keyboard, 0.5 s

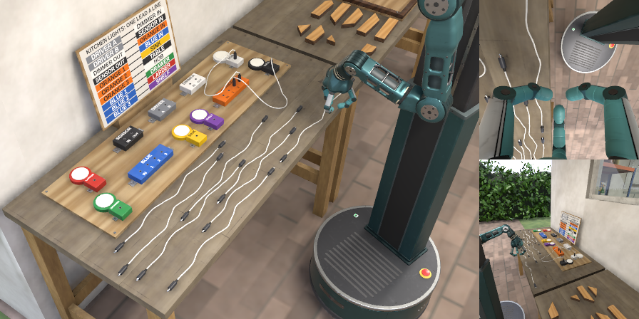R 335 1246 1482, -1 100 -1, 46 -1 -89, 24, tips 0 -20 137, 18 10 136, -18 10 137. Base. Camera 1346, 1 71 70, 100 -1 0

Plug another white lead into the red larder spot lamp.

> x1 B 101 -2 -2.6
